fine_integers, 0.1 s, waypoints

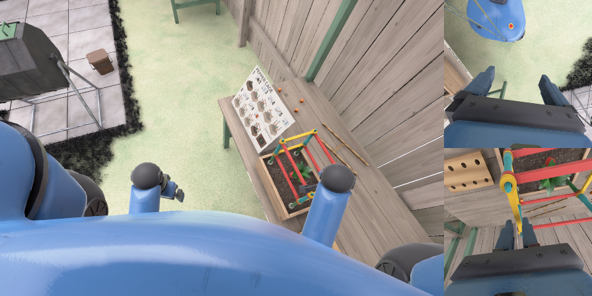R 346 -334 1064, 23 -40 -89, 86 51 0, 21. L 211 238 1019, 0 0 -100, 0 100 0, 94. Base. Camera 91 12 1738, 44 9 -90, 19 -98 0
34585,-33360,106434,13412,23553,-3315,2079,21145,23801,101909,-5,31415,0,9400,0,0,0

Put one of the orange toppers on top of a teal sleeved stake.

35103,-33968,110107,13404,23529,-3307,2379,21171,23799,101900,-5,31416,-2,9400,23,34,5
